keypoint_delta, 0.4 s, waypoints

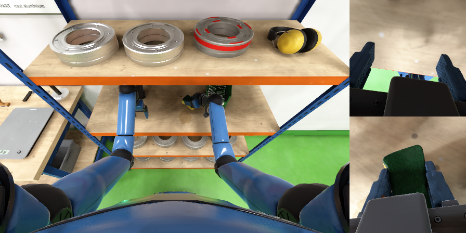R 97 687 586, -48 66 58, 77 0 64, 51. L -217 686 466, 0 100 0, 100 0 0, 94. Camera 749, 0 83 56, 100 0 0

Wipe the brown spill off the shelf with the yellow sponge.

R461509571502498505495498499 L500500500
